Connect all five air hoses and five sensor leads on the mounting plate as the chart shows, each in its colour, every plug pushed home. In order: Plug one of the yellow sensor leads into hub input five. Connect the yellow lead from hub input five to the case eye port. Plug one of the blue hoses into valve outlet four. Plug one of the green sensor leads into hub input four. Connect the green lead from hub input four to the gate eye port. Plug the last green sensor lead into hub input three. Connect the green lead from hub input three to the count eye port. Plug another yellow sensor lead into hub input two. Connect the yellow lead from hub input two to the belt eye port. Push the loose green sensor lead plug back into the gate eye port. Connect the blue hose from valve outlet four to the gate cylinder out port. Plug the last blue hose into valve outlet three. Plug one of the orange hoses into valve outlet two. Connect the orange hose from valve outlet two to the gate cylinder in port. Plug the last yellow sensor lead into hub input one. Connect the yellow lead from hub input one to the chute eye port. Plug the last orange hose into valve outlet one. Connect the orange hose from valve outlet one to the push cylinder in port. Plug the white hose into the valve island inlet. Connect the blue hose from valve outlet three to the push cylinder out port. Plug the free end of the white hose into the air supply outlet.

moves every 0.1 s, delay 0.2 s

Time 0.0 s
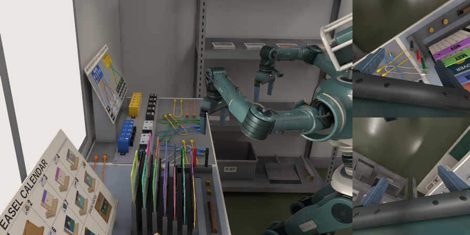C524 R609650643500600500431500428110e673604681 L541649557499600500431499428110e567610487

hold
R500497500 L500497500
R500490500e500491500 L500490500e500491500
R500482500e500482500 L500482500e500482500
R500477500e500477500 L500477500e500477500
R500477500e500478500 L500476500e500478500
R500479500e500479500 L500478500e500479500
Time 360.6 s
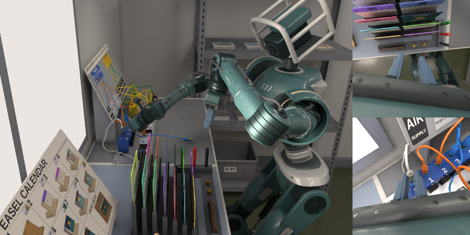C524 R445676600427559534541500591013e530631641 L532625514483598506532499595032e561588439

R499505499500500500500
R500505500
R500505500
R500505500
R501506500
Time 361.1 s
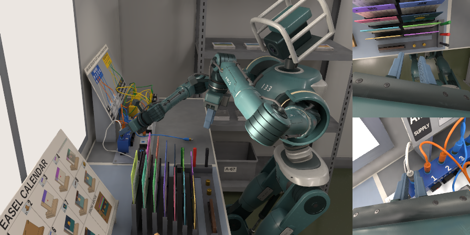C524 R445678599427560533542500591013e530632640 L532625514483598506532499595032e561588439

R501507500
R501509500
R501510500
R501510500
R501512500
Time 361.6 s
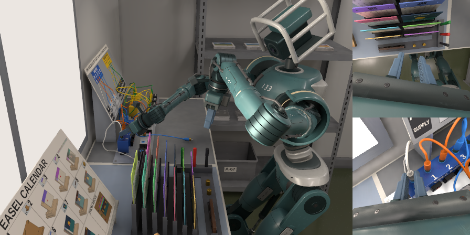C524 R445679599426559533542500591013e530633639 L533625514483598506532499595032e561588439

R501514500
R501515500
R502514499
R502516499
R502518499
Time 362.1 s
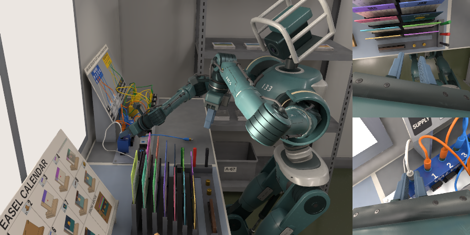C524 R445681599426558534542501591013e530634639 L533625514483598506532500595032e561588439

hold
hold
R502509499
R501501499
R501499499
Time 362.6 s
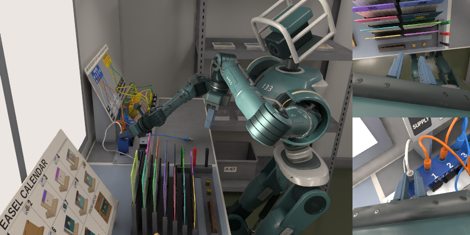C524 R445681599425556535542500591013e530634638 L533625514483598506532500595032e561588439

R501499499499500498514
hold
hold
hold
hold
